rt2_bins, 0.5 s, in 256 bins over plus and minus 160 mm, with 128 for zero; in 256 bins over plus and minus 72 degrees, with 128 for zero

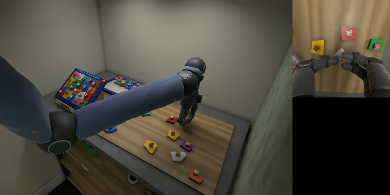R 610 -717 52, 0 0 -100, 94 -33 0, 4, tips 0 -17 158, 15 9 160, -15 11 160. Base. Camera -20 -671 563, 82 18 -54, 23 -97 2

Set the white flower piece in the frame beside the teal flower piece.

0 176 183 136 128 128 114 255 128 128 128 128 128 128 128 127 128 128 128 128
